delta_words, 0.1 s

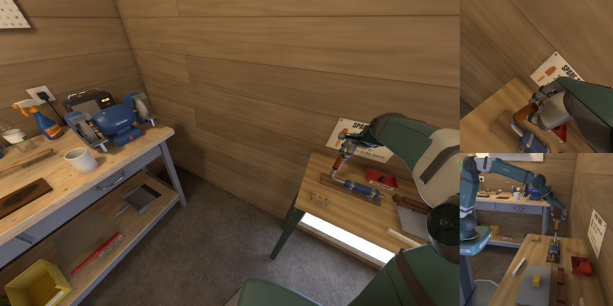R 465 423 458, 0 100 0, 48 0 88, 12, tips 16 35 123, 26 65 126, 4 59 125. Base. Camera 582, 0 66 75, 100 0 0

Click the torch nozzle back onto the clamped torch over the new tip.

R left 2 up 3 away 2 tipaway 0 close 11t503530486i495480493m502484492 B500500500
